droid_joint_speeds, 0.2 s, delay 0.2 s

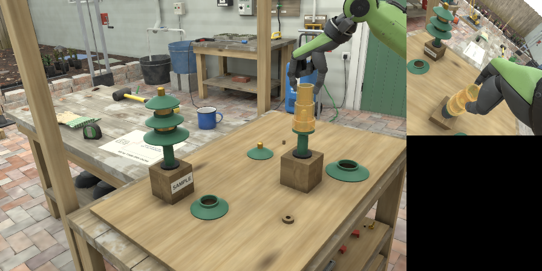R joints 72 28 53 -91 16, 681 -476 291, 2 2 -100, 76 -65 0, 22, tips 15 21 124, 15 72 125, 6 45 63, -10 43 56. Torso joints 626. Base. Camera 947 356 546, 0 -92 -40, -100 3 -7

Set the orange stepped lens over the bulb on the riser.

[-0.01, 0.00, 0.05, -0.03, 0.00, 0.70, -0.041, -0.005, 0.001, 0.042, 0.003, 0.001, 0.000, 0.000, 0.005, 0.000, -0.004, 0.009, 0.000, 0.000, 0.000, 0.00]
